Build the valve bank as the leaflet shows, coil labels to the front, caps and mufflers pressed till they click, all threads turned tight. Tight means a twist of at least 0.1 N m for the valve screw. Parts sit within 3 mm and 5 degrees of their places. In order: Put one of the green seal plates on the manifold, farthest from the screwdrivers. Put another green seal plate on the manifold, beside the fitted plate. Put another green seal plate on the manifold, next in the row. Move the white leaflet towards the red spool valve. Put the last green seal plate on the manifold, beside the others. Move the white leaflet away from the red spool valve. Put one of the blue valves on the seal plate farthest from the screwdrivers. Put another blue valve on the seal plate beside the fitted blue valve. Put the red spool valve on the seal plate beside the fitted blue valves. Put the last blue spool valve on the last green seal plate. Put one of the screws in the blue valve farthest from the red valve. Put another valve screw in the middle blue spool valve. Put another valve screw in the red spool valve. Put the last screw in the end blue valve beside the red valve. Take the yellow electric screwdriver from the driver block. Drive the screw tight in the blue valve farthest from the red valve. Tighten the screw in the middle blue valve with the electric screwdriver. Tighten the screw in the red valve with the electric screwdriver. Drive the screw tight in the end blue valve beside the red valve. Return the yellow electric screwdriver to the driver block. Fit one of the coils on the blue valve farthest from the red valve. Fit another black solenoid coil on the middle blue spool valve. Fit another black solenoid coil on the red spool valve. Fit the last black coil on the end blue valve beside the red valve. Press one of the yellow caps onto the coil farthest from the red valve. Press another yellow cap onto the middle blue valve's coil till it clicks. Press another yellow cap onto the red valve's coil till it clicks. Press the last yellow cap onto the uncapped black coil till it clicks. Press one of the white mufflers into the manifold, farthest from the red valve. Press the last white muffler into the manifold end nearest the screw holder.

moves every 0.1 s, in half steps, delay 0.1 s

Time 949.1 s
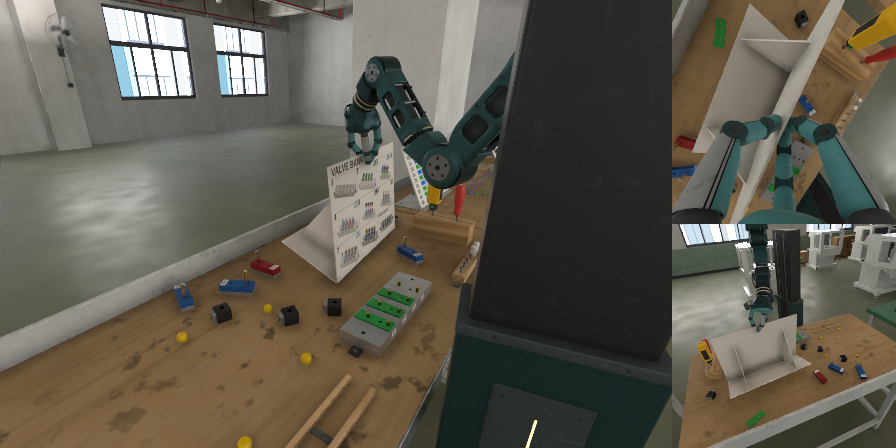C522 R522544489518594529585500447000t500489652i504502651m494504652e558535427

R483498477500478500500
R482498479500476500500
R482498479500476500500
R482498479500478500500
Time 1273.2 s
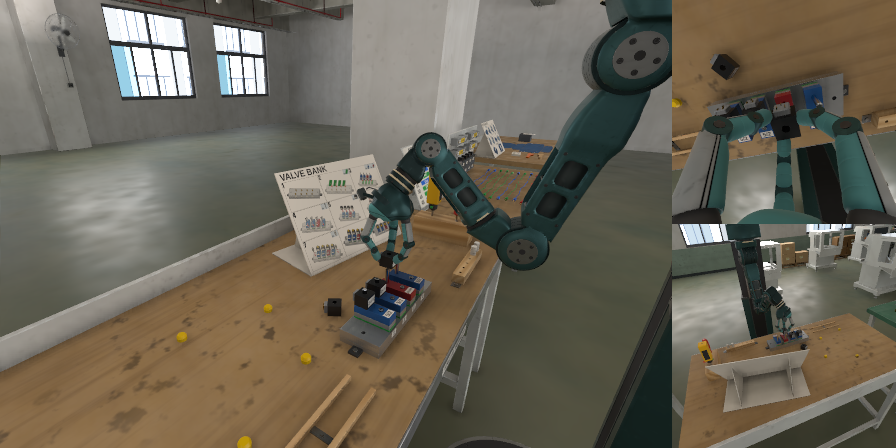C522 R529585425500600499598500518033t500475652i521512652m479512652e593570407

Ri487489493m514487492
Ri487489493m514487492
Ri487489493m514487492
Ri487489493m514487492
R500500500500502500500i487489493m514487492
R498500499i487489493m514486492
R499502497502502501500i488489493m514486492
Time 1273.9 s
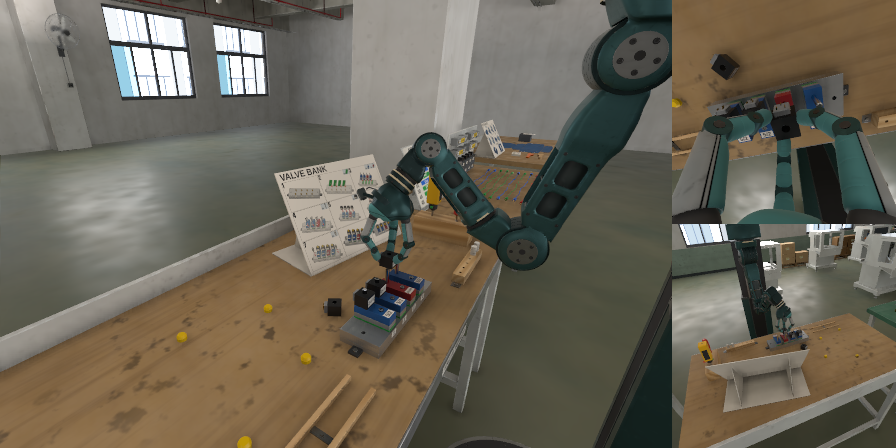C522 R529585425500600500598500518033t500475652i521512652m479512652e593570407

R499506497i488489493m513486492
R500510500i488489493m513486492
R500510500i488489493m513486492
R502510501i488489494m513486493
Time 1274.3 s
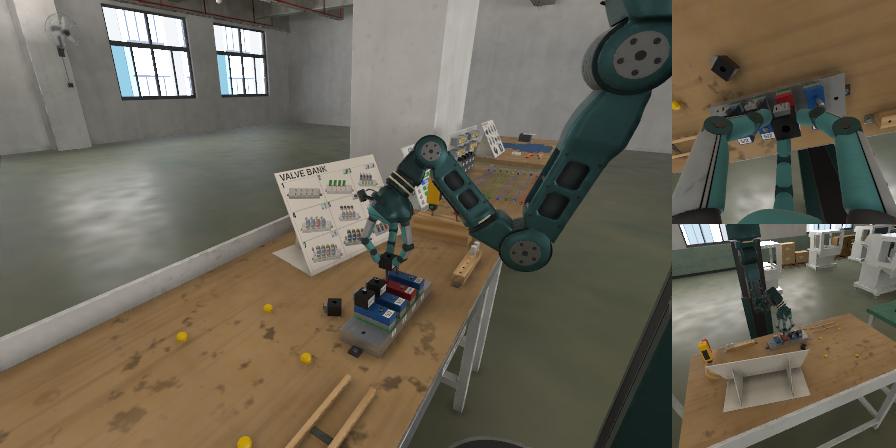C522 R529587425499600500599501517033t500475652i521512652m479512652e594570406

R500510500i488489494m513486493
R500510500i488489494m513486493
R500510500i488489493m513486492
R500510500i488489493m513486492
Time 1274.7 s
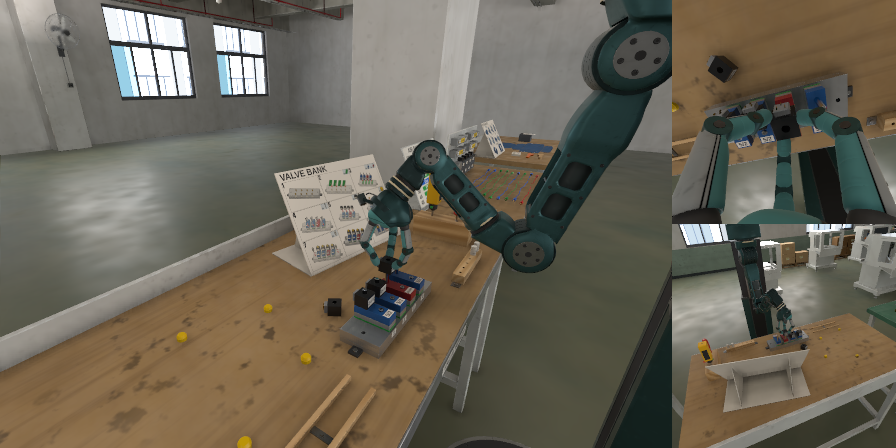C522 R529589425499600500599501517033t500475652i521512652m479512652e595570405

R500510500i488489493m513486492
R500510500i488489494m513486493
R500510500i488489494m513486493
R500510500i488489494m513486493
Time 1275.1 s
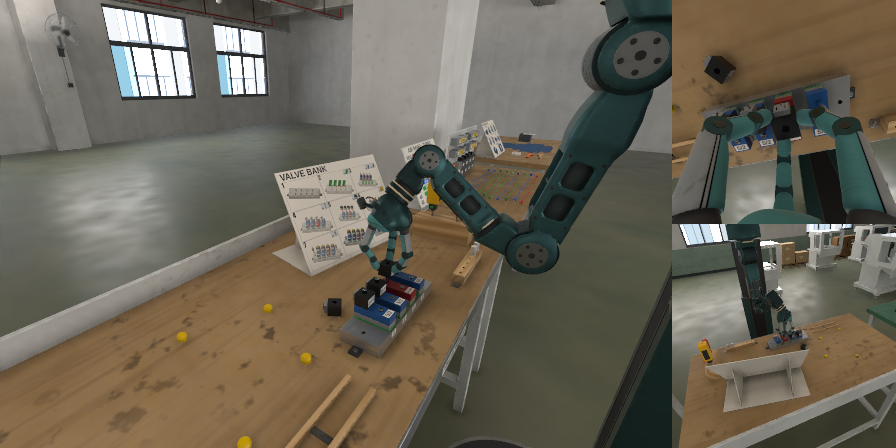C522 R529591425499600500599501517033t500475652i521512652m479512652e596571405

R500510500i488489494m513486492
R500510500i488489494m513486492
R500510500i488489494m513486492
R500508500i488489494m513486493
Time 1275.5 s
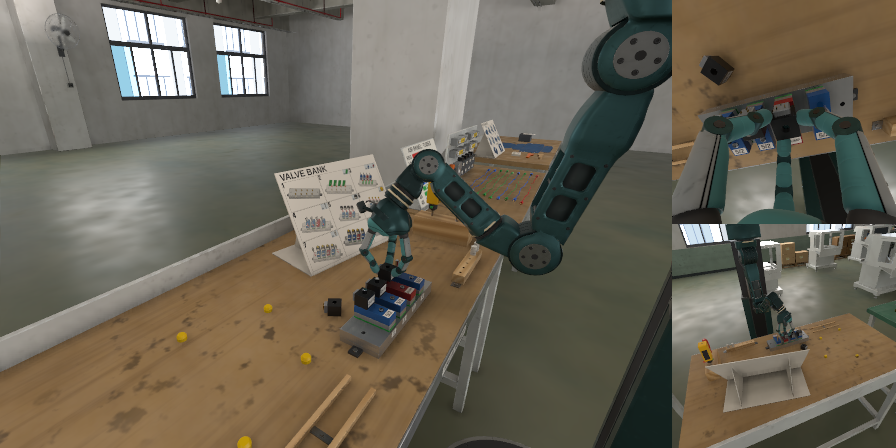C522 R529594425499600500599501517033t500475652i521512652m479512652e598571404

R500508500i488489494m513486493
R500510500i488489494m513486493
R502512501i488489494m513486493
R502510501i488489494m513486492
